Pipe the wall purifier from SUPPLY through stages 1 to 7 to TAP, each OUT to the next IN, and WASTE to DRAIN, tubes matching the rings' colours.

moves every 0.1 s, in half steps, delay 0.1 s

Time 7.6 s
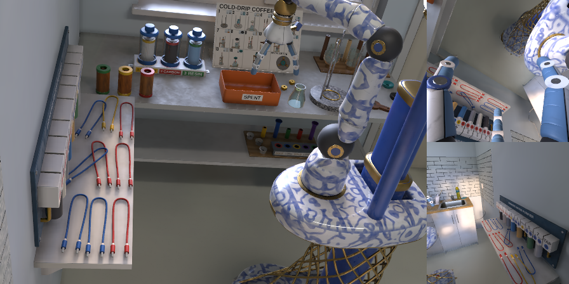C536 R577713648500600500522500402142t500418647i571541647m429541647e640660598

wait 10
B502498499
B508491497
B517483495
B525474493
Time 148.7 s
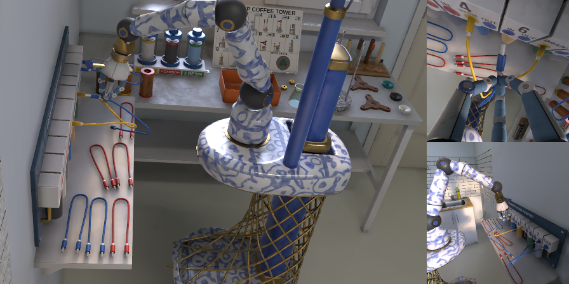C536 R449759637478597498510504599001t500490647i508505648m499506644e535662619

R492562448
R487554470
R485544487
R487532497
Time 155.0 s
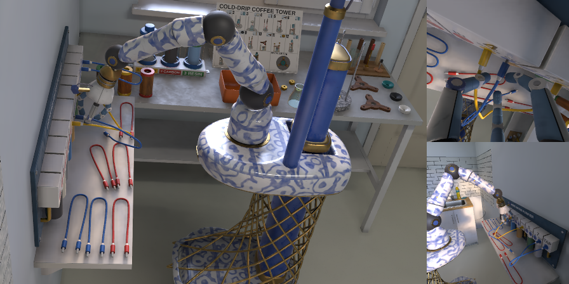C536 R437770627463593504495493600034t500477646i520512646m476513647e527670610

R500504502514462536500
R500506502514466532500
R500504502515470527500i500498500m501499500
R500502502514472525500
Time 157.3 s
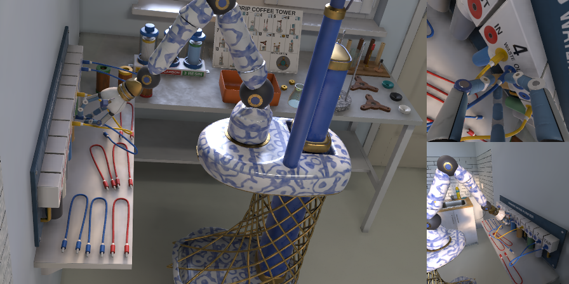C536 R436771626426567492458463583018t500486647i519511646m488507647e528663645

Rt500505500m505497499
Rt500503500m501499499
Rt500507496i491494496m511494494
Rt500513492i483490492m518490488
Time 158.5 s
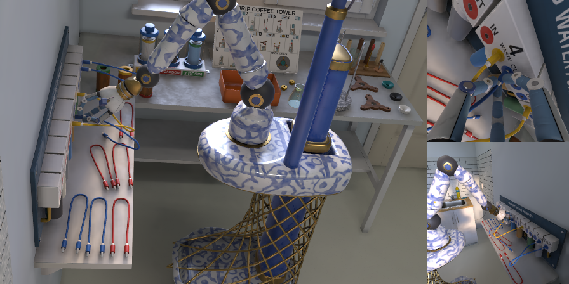C536 R435770626425566492458463583008t500491646i517509644m492504646e527663646

R467510501
R467512501
R474510502
R472510502
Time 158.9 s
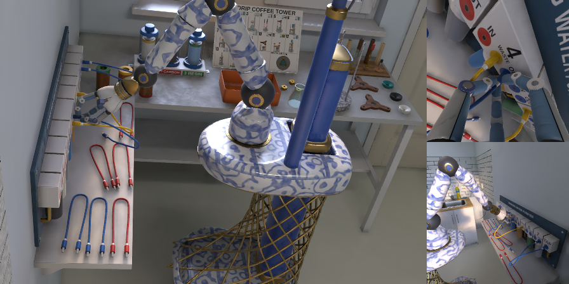C536 R433770626425566492458463583009t500490647i516508643m491501646e526664646

R472510502501502498500
hold
hold
R480510503
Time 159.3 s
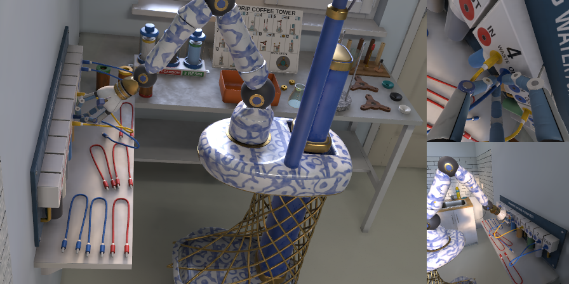C536 R433770626426566492458463582009t500490647i516508643m491501646e526664645

R488510503
R497508503
R504508501
R506508501
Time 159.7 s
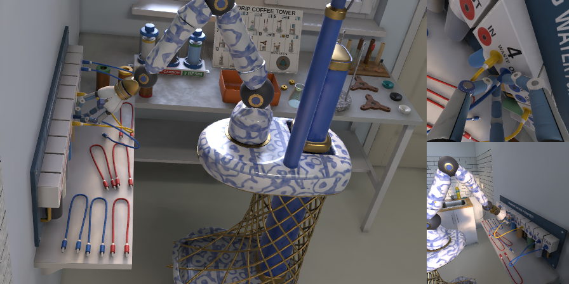C536 R433770626425566492458462583009t500490647i516508644m491501646e527663645

R506506501
R504506501
hold
hold
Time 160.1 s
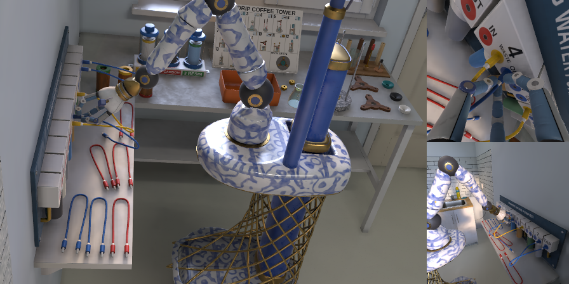C536 R434770626425566493459462583008t500491646i517510645m493504647e527663645

R500500500500500500500
hold
hold
hold
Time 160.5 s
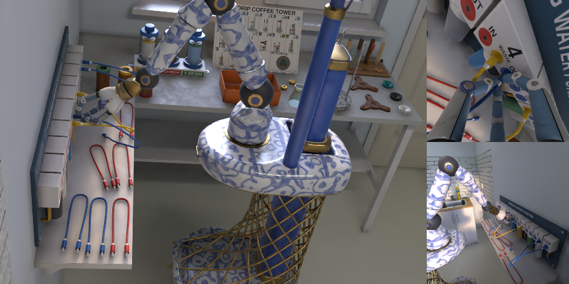C536 R434770626424565493459462583008t500491646i516509645m492504647e527663645

R500500500500500500500
hold
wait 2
Rt500518489i479488488m523487482
R502504501501500496500t500511493i484491492m516492488
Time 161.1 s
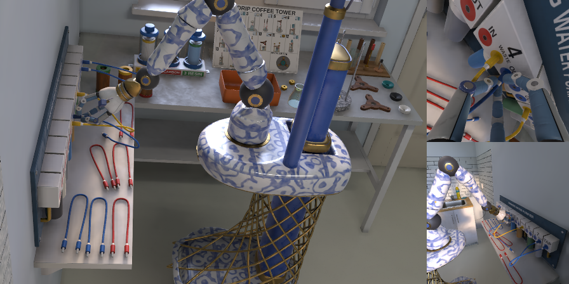C536 R434770626424564493459462583008t500491646i516509645m492504647e527663645

R504506501500500492500t500498498i494496498m501500496
R504508501t500490500i499500501m492505500
Rt500490500i500500501m491506500
Rt500491501i499500501m491506501
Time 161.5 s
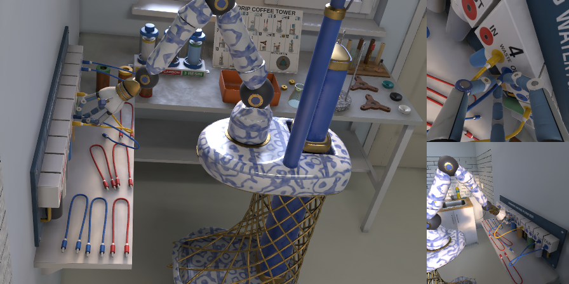C536 R434770626425566493459463583016t500486646i518510646m489506645e527663645

Rt500493501i498500501m496503501
R500504500i497499501
R502502500t500496501m501499500
R504502499i496499500
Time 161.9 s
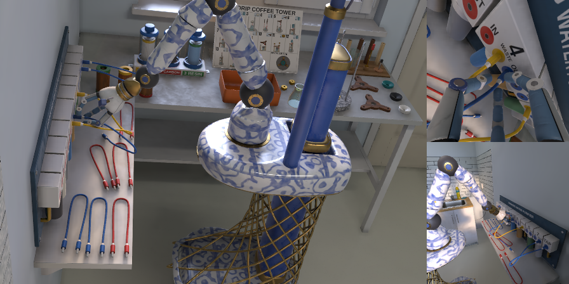C536 R435770626426566493458463583026t500479646i519510648m483510647e528663645

R506496501500500498500t500498501i495498499
R513486501495506495500
R519474504486516493500t500499501i495498498
R531466511476526487500t500501501i499500499
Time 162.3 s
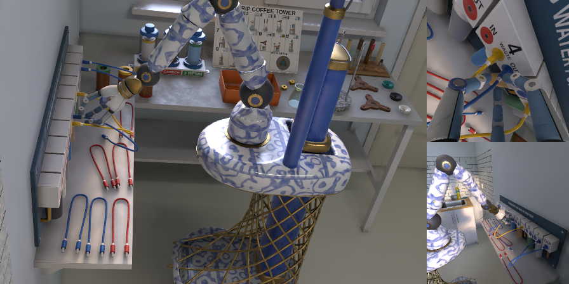C536 R436768626427568493460466585023t500478647i515509647m483509646e530662645

R538464524469534482500t500503500i501501500
R542474541467538481500t500503499i502501500
R542488556467538481500
R542498564467536481500
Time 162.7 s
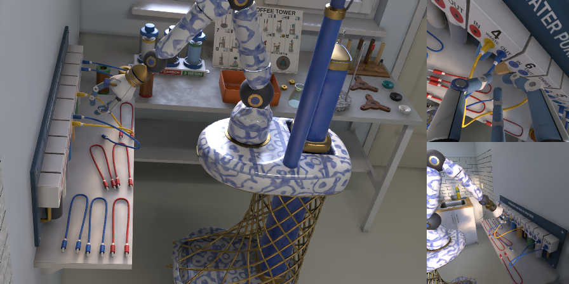C536 R445762633434575494481490598022t500481647i515509647m483509646e541657644

R542500566467538481500i501500500
R544500566467538481500
R544498564467536481500
R544500566465536481500
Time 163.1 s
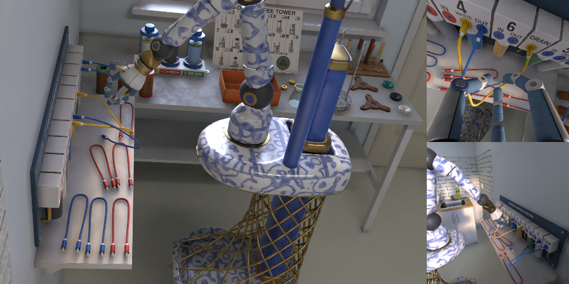C536 R454762647443582492509516598022t500481646i516510647m483509646e548655649

R544500566467538481500
R544500564467538481500
R542500564467538481500
R542500564467538481500
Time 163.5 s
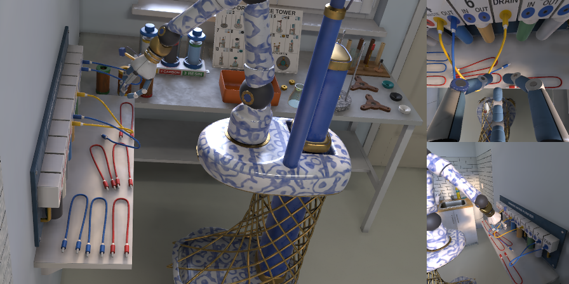C536 R464762660451586485538536585022t500481646i516510647m483509646e552654651

R539502563467536481500
R532510550467536481500
R518522535466538479500
R501538514466538479500
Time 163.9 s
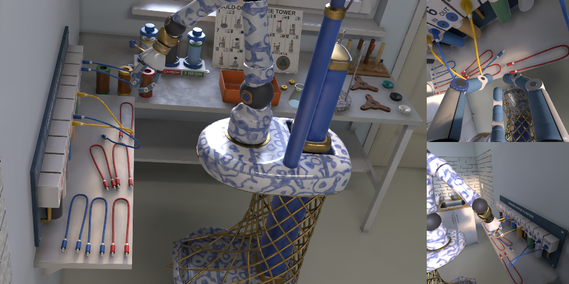C536 R471763672458587476565548559022t500481646i516510647m483509646e552655656

R487552497469536481500
R475566479472532484500e448530551
R466576469477526489500
R460588462484518491500
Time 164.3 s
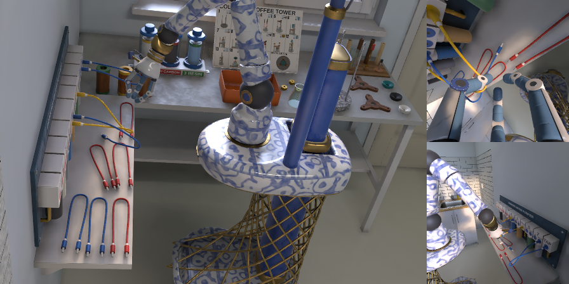C536 R468775670462586466583548530022t500481646i516510647m483509646e542660665

R458596459491512496500
R460590460
R468574466
R476552477
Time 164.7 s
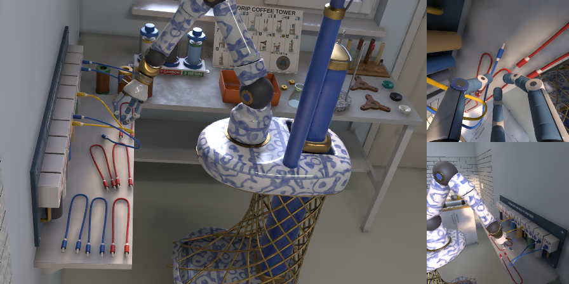C536 R460795661463585463586546520022t500481646i516510647m483509646e528671676

R484536485
R490518492
R495508497
R498502499500500500500
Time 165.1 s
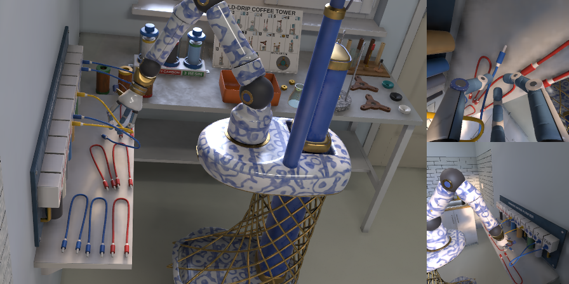C536 R457801658463585463586547520022t500481646i516510647m483509646e522677680

hold
hold
R500500500500498500500
R495506497498490499500
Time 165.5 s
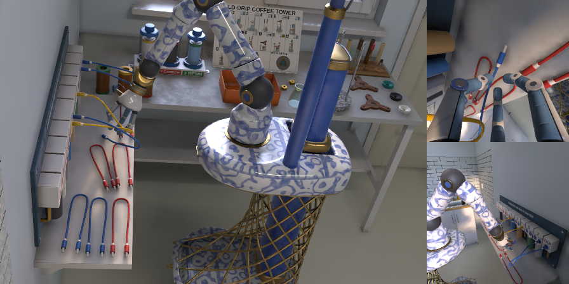C536 R456802658463585463586547520022t500481646i516510647m483509646e521678680

R488514493493482497500
R486518491489478496500
R486520491489476496500
R488520491493482497500
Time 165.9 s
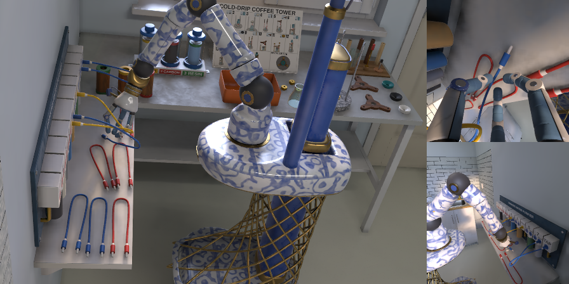C536 R454805657470583454584546529022t500481646i516510647m483509646e517682679

R489520488496490499500
R494516491
R496512493500498500500t500502500i498498500m502499500
R497508495t500503499i496498498m504498498
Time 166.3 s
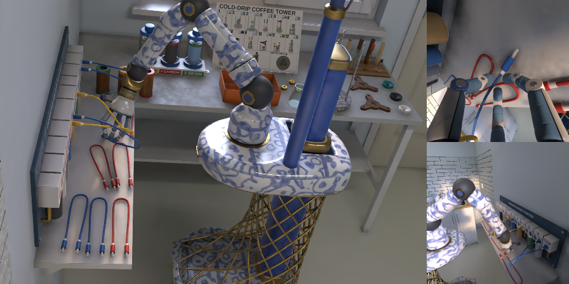C536 R453809654474582449582546533022t500481646i516510647m484509646e512687680

R497508495t500509496i488493494m511494494
Rt500501499i498499499m502499499
Rt500506498i492496497m508496497
Rt500511495i486492492m513492493
